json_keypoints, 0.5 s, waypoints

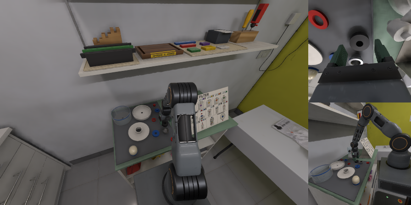R 481 -123 51, 0 0 -100, -1 -100 0, 73. Base. Camera 18 139 745, 69 -25 -68, -33 -94 0
{"arm": {"points": [481.5, -122.3, 170.7, 481.6, -76.2, 50.6, 480.5, -169.3, 50.9]}, "base": [0.0, 0.0, 0.000]}

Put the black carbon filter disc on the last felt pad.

{"arm": {"points": [481.3, -122.4, 144.7, 481.7, -76.2, 24.6, 480.5, -169.3, 24.8]}, "base": [-0.2, 0.0, 0.000]}
